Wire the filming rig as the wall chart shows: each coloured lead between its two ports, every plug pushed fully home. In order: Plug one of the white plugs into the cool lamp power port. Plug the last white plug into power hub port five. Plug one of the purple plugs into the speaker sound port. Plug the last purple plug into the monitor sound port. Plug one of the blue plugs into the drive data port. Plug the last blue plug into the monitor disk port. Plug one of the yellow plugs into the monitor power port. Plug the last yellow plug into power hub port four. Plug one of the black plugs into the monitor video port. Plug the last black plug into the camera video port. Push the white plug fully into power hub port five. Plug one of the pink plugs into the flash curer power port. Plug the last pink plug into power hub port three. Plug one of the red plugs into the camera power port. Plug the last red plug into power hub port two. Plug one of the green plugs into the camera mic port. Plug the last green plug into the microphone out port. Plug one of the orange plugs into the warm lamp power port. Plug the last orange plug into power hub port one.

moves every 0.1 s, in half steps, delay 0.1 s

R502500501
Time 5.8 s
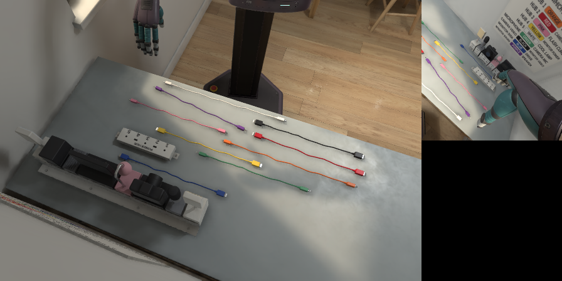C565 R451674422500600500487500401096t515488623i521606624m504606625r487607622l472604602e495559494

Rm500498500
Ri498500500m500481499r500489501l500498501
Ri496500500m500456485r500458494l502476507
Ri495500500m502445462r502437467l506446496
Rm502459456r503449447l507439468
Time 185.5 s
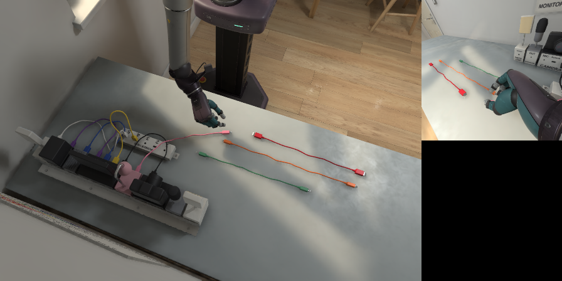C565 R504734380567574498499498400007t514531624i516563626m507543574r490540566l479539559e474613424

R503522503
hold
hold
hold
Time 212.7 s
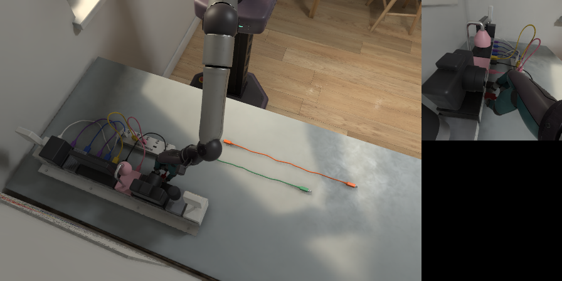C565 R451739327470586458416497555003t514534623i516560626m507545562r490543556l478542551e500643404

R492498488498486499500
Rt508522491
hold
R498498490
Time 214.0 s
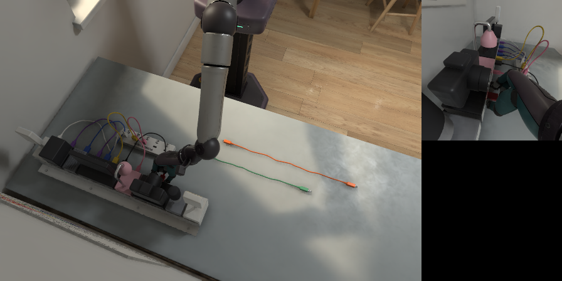C565 R451739325474586456412498547008t512531623i516565626m507545562r490543556l478542551e500641405

R497490512496488498500t501499500
R499480513496486498500t500501500i499501500
R502460516496486498500t500501500i499502500e509448515
R504444521498484499500t501500500m500499503r500498502l500498502e513434521
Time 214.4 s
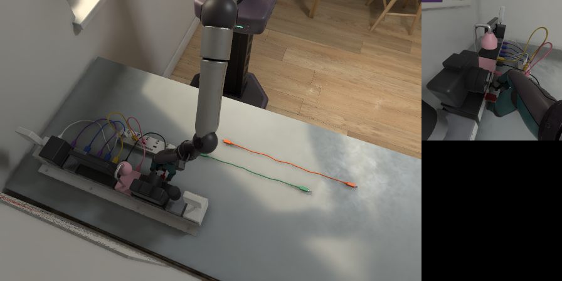C565 R451737327478585453409499541010t512530623i516566626m507545562r490543556l478542551e499636406

R511432531502474505500t502498501i499500500m500499506r500499504l500499503
R517432542508462512500i500499500r500497504l501498506
R525442554514442523500m500500505r500499506l501499503
R528454560515426531500r500500504l501498504
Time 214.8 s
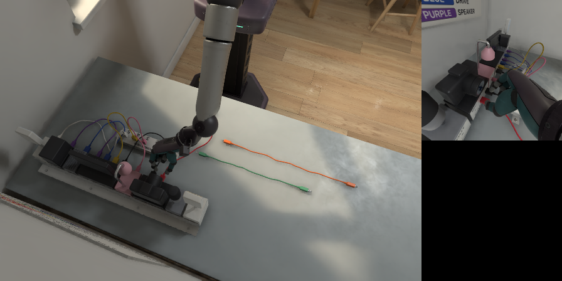C565 R453727331483585451403495525012t514529624i515567626m507543568r490541560l478540555e503623410

R527468558513426530500i500499500r500500504l501499503e598456531
R523476552510434526500m500500502
R520482545508444523500m500500502r500500502l500500502e550480520
R518482545506446522500m500500502
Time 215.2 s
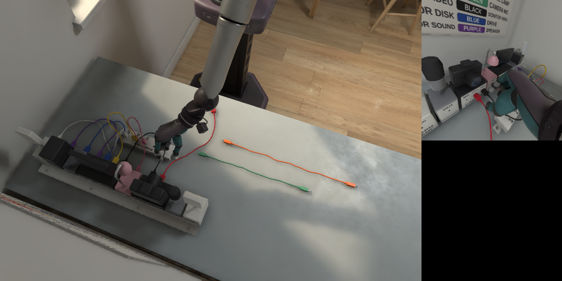C565 R457721340488586451404477483012t514528624i515566626m507543571r490540565l479539558e517614416

R518482545501444522500m500500502r500500501
R520480544499438522500m500500502
R524478545498432521500m500500502
R529474549494424519500
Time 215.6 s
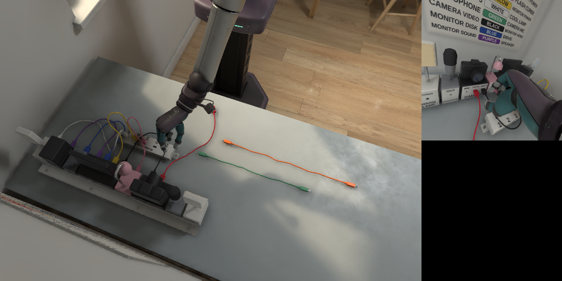C565 R460718348493586450419466453011t514528624i515566626m507543573r490540566l479539559e513608420

R531470555492418518500
R531468559489410515500e401476533
R532468562488406512500
R531474565491402507500
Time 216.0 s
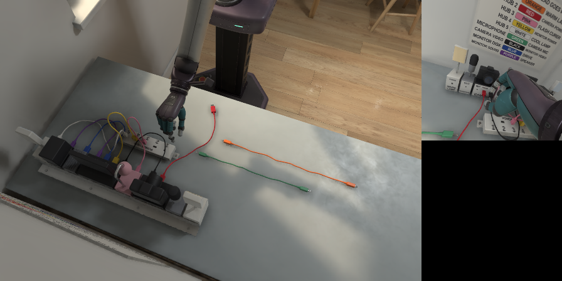C565 R466713356508584446453455424011t514528624i515566626m507543574r490540566l479539559e497602426

R530482567493398501500
R527498568497396497500e420528503
R528516567502394494500e434548482
R529532565509396493500e449564467
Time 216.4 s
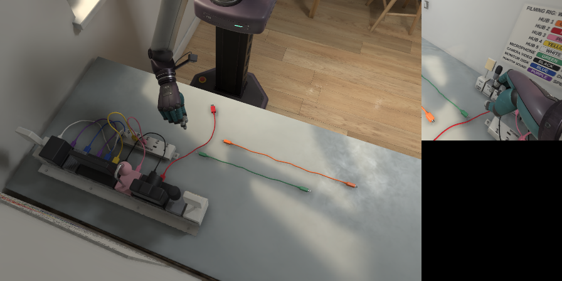C565 R472711367536582456503452412011t514528624i515566626m507543574r490540566l479539559e483602429

R528540562517396492500e464572458
R527542559522398494500
R530540557527398499500
R533540554531400505500
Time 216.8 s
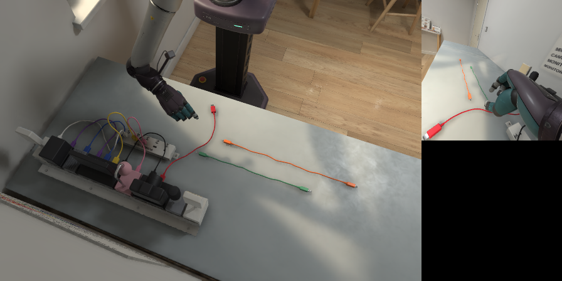C565 R478717379555583492551459424011t514528624i515566626m507543574r490540566l479539559e476612424

R537540551535400511500
R540540550536402518500
R540538550536404522500
R544538550534406528500
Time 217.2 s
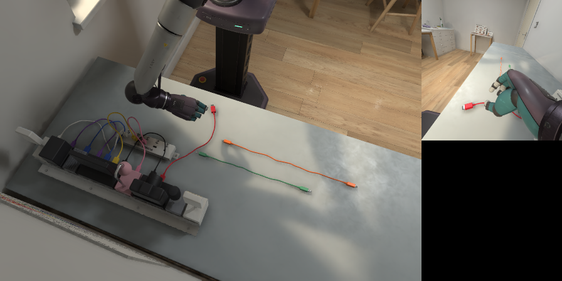C565 R484724390541583538588476458011t514528624i515566626m507543574r490540566l479539559e482623415

R544540550530408532500
R538546543522420529500
R529554534516438524500
R517554521509462515500
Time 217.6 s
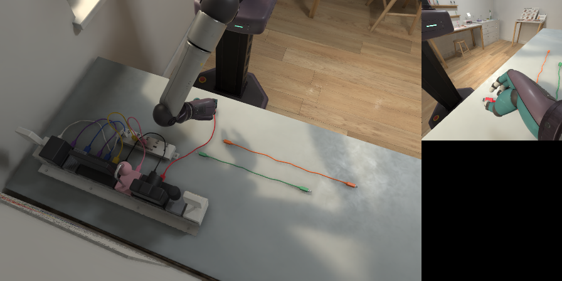C565 R489731399501578563600496504011t514528624i515566626m507543574r490540566l479539559e500630408

R509548510
R502532505
R501516503
hold
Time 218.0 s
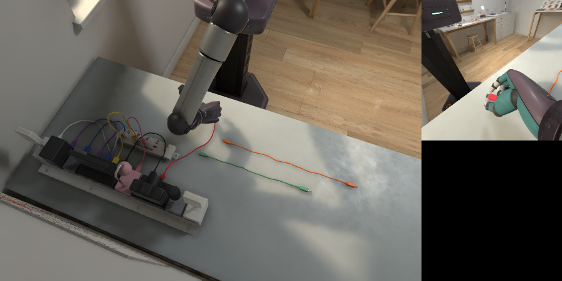C565 R490739401490575565599500516011t514528624i515566626m507543574r490540566l479539559e506637405

hold
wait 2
R504506502t501496501i500503500
R509516504
R517530505
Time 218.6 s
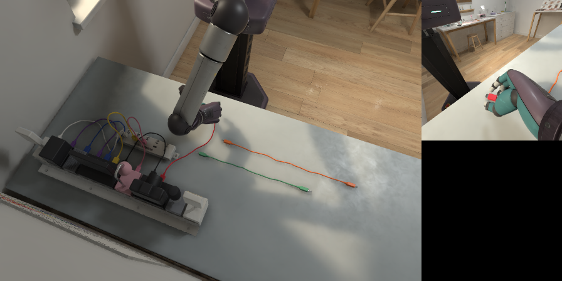C565 R491740401490576564599500516014t515527624i515567626m507543574r490540566l479539559e506637405

R524538506t500499500
R522540505
R515536505
R507526505
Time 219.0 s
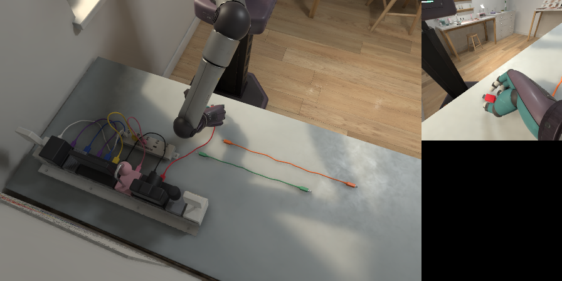C565 R495746401490576565599500516016t515525625i515569626m507543574r490540566l479539559e508641404

R501518503
hold
hold
hold
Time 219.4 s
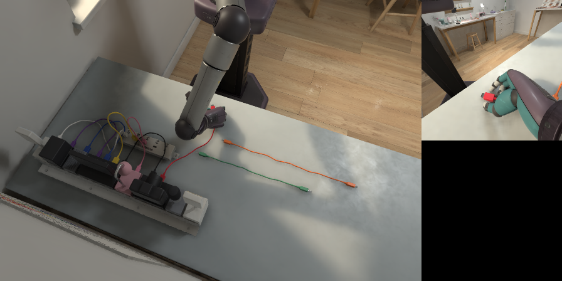C565 R495749401490576565599500516016t516525625i515569626m507543574r490540566l479539559e508644404

Rt499506500i500494500
hold
Ri500494500
Rt499506500i500493500
Rt499506500i500494500
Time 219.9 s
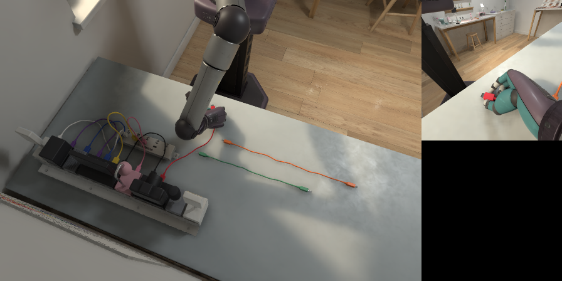C565 R495749401490576565599500516009t516530625i516564626m507543574r490540566l479539559e508644404

Ri501493499
Rt499507498i501492498
Rt501517494i503482493m500500498r500500498l500501498
Rt502527489i505473488m500500497r500500497l501500497
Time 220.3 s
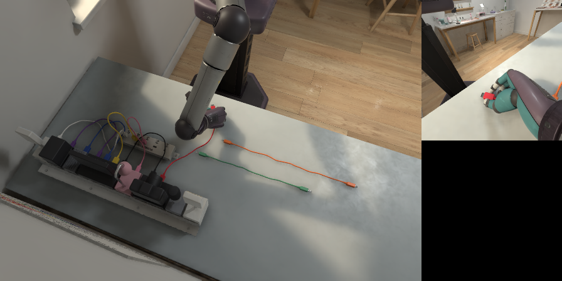C565 R495749401490576565599500516005t516532625i516561626m507543574r490540566l479539559e508644404

Rt502529487i505471486m500500497l501501497
Rt502530487m500500497r500500497l501501498
Ri506471486m500500497r500500497l501500498
Rt501522492i503477491m500500497l500500498
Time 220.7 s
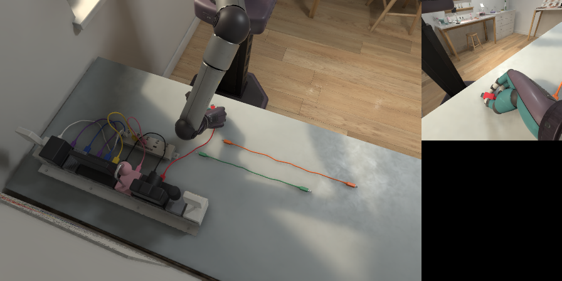C565 R495749401490576565599500516003t516533624i517560626m507544570r490540562l479540556e508644404

Rt500514496i502485495m500500497r500500497l500500498
Rm500500497l500500498
Rm500500497r500501497l500501498
Rt501517494i502481493m500500497l500501498
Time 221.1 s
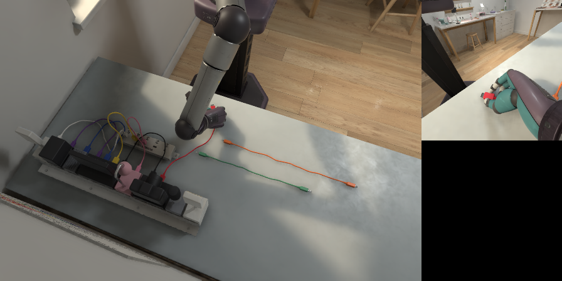C565 R495749401490576565599500516004t516533625i516560626m507544566r490540559l479540553e508644404

R499494502t501521492i503477491
R499482502t501519493i503479492m500501498r500501498l500501499
R494464499496502500500t501517495i503483494l500501499
R485444495487504499500t501514496i502485495r499501499
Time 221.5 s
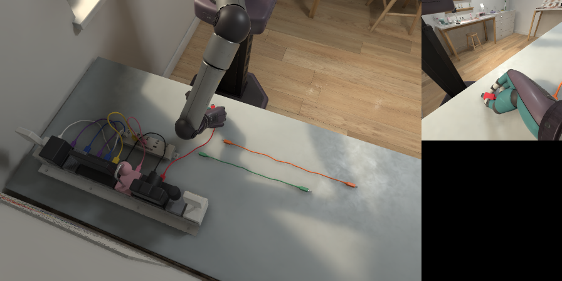C565 R495748401490576564599500516004t516533625i515560626m507544563r490542557l478541551e508643404

R465432485471510496500r499502499
R441430470450516494500
R420434459431522494500e434386548
R410438452419526496500
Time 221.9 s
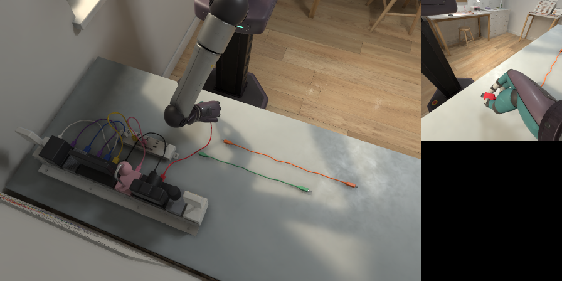C565 R489737397495587549600500509005t516532625i515560626m507545563r490543556l478542551e505631407

R404444450413528499500
R404448450413528504500
R403460447413528506500
R401474446413528510500
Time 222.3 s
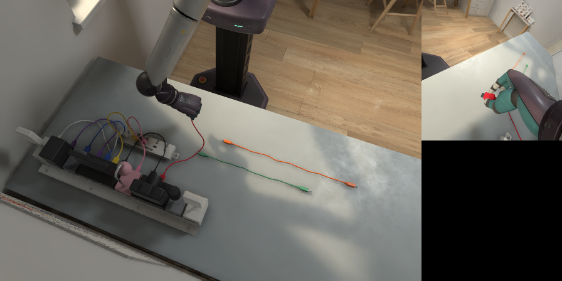C565 R473729386500600502600501493005t516532625i515560626m507545563r490543556l478542551e493613418

R400490444413528515500t502518494i503482493
R399500441413528519500t502521493i504479492
R402508440417528521500t502523491i504477490
R407514442423526521500t503526490i505475489
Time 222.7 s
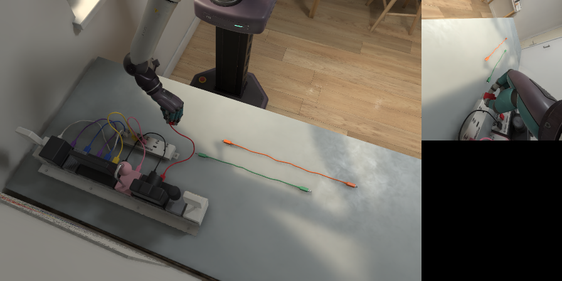C565 R456727374488588454597501476005t516533625i517560626m507545563r490543556l478542551e479607426

R423522447437522519500t504528488i502472486
R444534452457516514500t508529488i500471486
R467540462i505471487
R484544471489502504500
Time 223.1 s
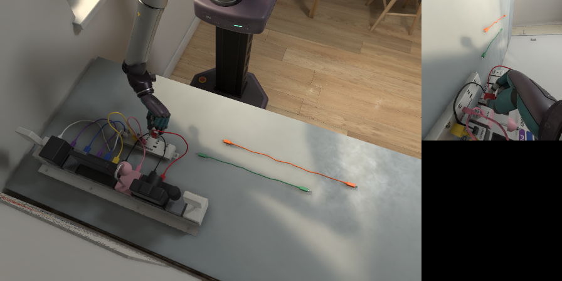C565 R443730364473567430593500464004t515533625i516559626m507545563r490543556l478542551e465613429

R495540482t504527489i505475489
R499532493t502518494i503482494m500501499
R501520498t501515495i502486495
hold
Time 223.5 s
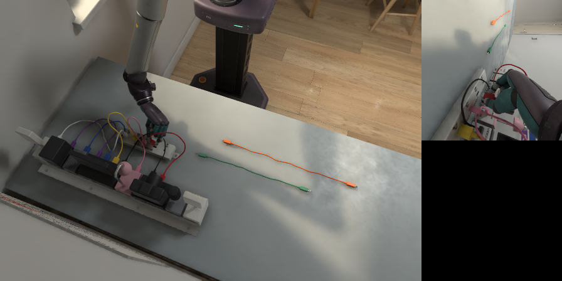C565 R441736361472564429593501464005t517533625i516560626m507545562r490543556l478542551e462621426

hold
Rt501514496
hold
hold
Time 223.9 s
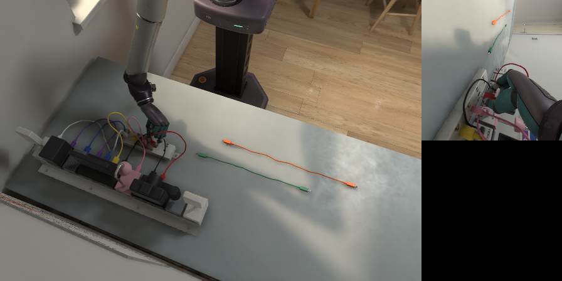C565 R441737361472564429593500464005t517533625i515560626m507546562r490543556l478542551e462622426

hold
hold
R504500502
hold
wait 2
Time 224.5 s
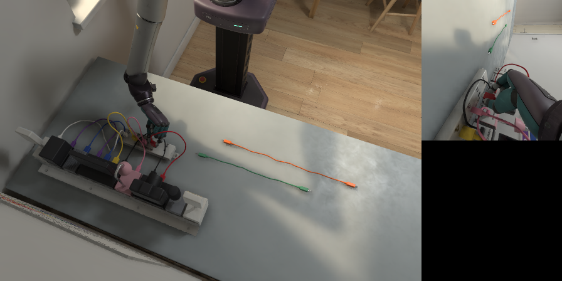C565 R442737361472564429593500464005t517532625i515560626m507546562r490543556l478542551e462622426

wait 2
Rt500515495m500500501
R499500502502500501500
R497502501505498504500
R497506501507496505500
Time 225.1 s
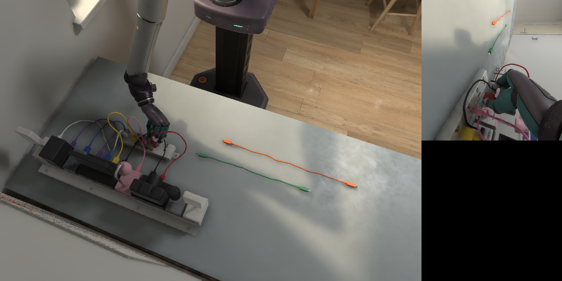C565 R442738361472565429593501464005t516532625i515560626m507546563r490543556l478542551e462622425

R499508502507496505500
R501508503
R501508503
hold
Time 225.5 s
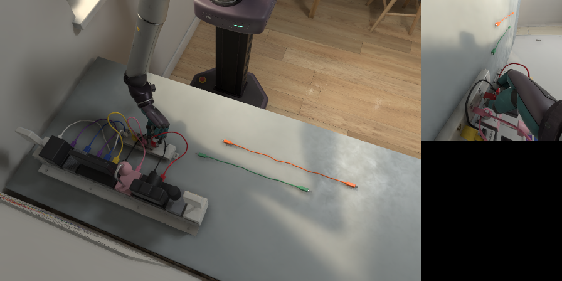C565 R441739361472566431594504466005t516532625i515560626m507546563r490543556l478542551e463622425

hold
hold
R497504501498500495500t501517494i503482493
R497504503498500490500t501520493i504479492
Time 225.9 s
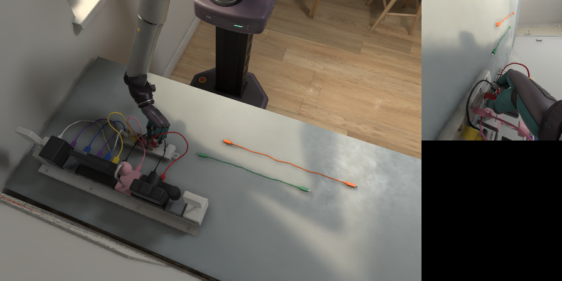C565 R441739361472566431594504466005t516533625i515560626m507546563r490543556l478542551e463623424

R497504503498500490500t502523492i505477491
Rt503525490i505474489
Rt503527489i499471487
Rt506526489i492474487
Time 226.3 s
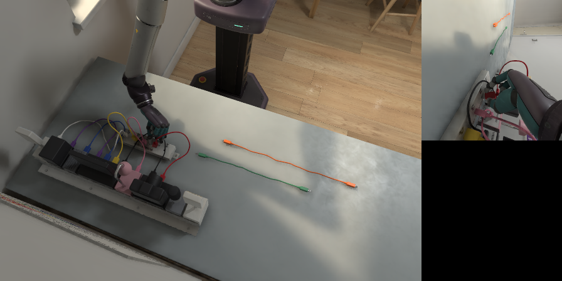C565 R441740361475567430594499466000t513543621i522550623m507546563r490543556l478542551e461624425

Rt506514494i501485492
Rt508516493i503483491
Rt506495504i498505503m499498511r500497510l501497509
Rt506496504
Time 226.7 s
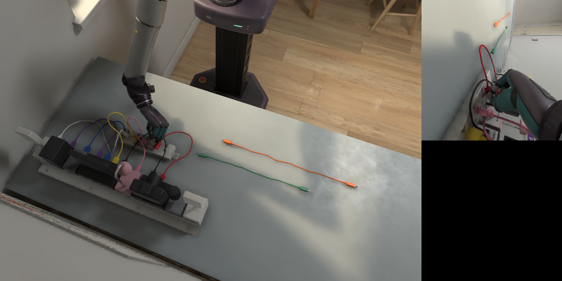C565 R441740361475567430594499466000t509545620i518547622m507545563r490543556l478542551e461625425

Rt506498503i499502502
Rt505501500i500498499l500500502
Rt504504499i501496499m500500498r500500498l500501498
Ri501496499m500500497r500500497l501500497
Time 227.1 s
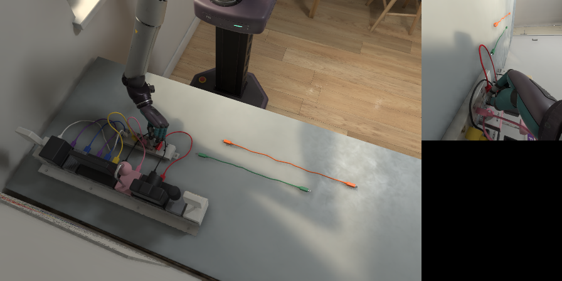C565 R441740361475567430594499466000t513540624i517551625m506544574r490540565l479539560e461625425

Rm500500497l501500497
Rt502504499m500500497r500501498l500500498
Rr500501498l500501498
R501498503t502503499i500498499l500501499
R503494508t502497500i499504500m500500502r500500501l501500501
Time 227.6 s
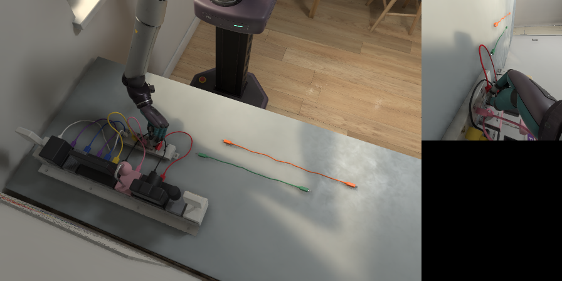C565 R441740361475567430594499466000t513541624i517551625m506544569r490541562l479540556e461625425

R506488511502506496500t502490500i498512500m500500504r500500502l500500502
R509482515504518491500t502488500i498514500m500500505
R510480511510536482500m500500502r500500502l500500502
R510478502516558472500m500500501r500500502
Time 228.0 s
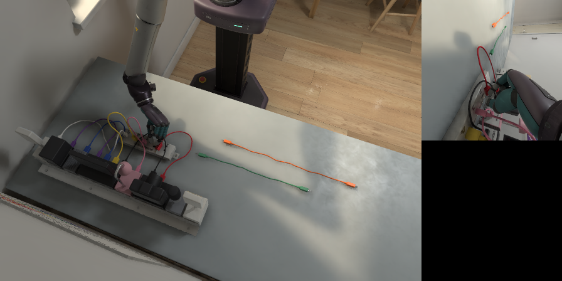C565 R442739362474568431593498463004t515533624i516560625m506544573r490541563l478540557e461623425

R511480494518576462500r500500502
R509482489519586456500l500500501
R509484489514590452500r500499501
R507484490509590449500l500499501
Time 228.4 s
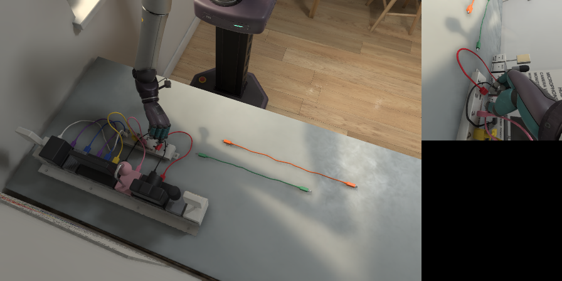C565 R443736362465580451570487430011t515528624i515565625m506544574r490541565l478540559e465615427

R506484492504590450500
R506484492499590452500
R506484492495590452500l501500500
R506484492490592452500
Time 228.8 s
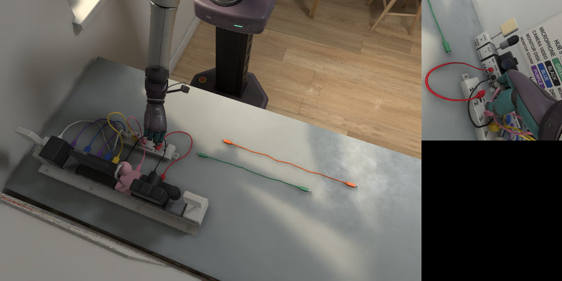C565 R444734361471591472519477405012t515528624i515565625m506544574r490540566l478539560e470611428

R505484493486592452500
R504486495482592455500
R502486496479592458500
R502486496476592459500
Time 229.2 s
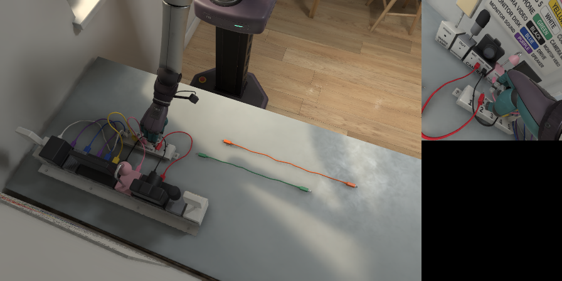C565 R445732360485596477461473412012t515528624i515565625m506544574r490540566l479539560e478608426

R503486497472592459500
R503486497468590462500
R505488498464590467500
R505488498461590470500
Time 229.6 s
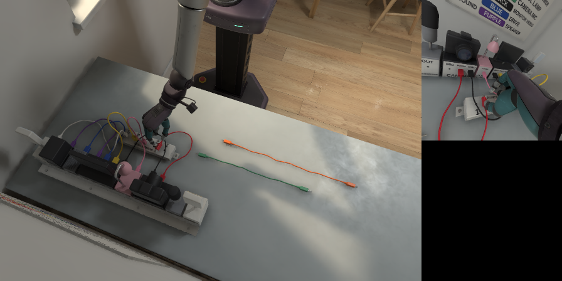C565 R447730359495595468416478450012t515528624i515565625m506544574r490540566l479539560e489607422

R507490499459592474500
R507490499455592478500
R509496500457586484500
R508506501461578490500
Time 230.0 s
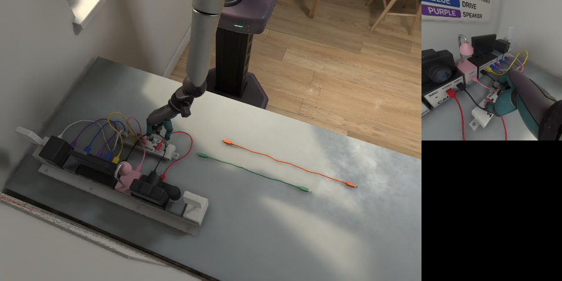C565 R448728357488586450401489504012t515528624i515565625m506544574r490540566l479539560e497609419

R508516501468560493500
R503524503480538496500
R501524503490518498500
hold
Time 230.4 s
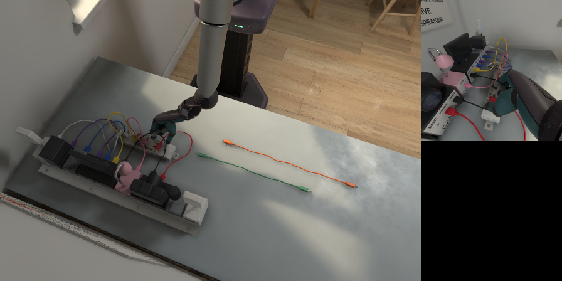C565 R449730357472576441409499542012t515528624i515565625m506544574r490540566l479539560e500614416

hold
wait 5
R497498501
hold
hold
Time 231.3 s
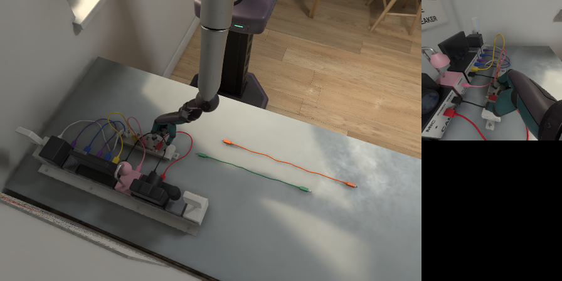C565 R449732357470575441411500545012t515528624i515565625m506544574r490540566l479539560e500616414

hold
R496506505t500497500i500504500
R494516508
R488528512
R485538515
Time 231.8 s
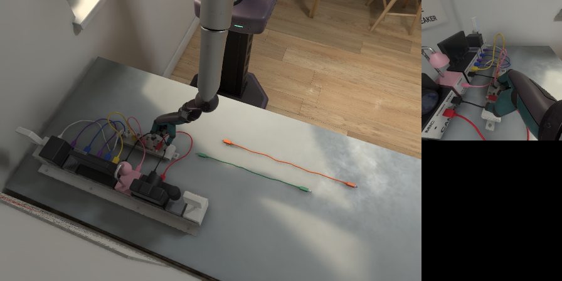C565 R448733357470575441411500545015t515526624i515568625m506544574r490540566l479539560e499617414

R486538513
R492534509
R496524505
R498516504
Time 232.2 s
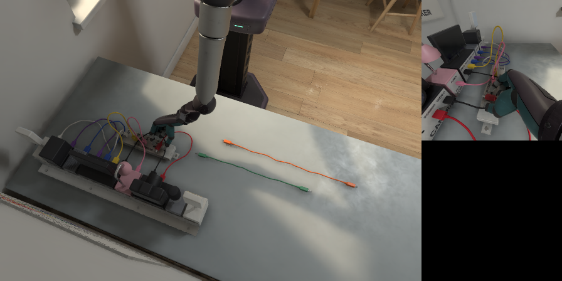C565 R446739359470575441411500545016t515525624i515569625m506544574r490540566l479539560e499622412

hold
hold
hold
R499490502
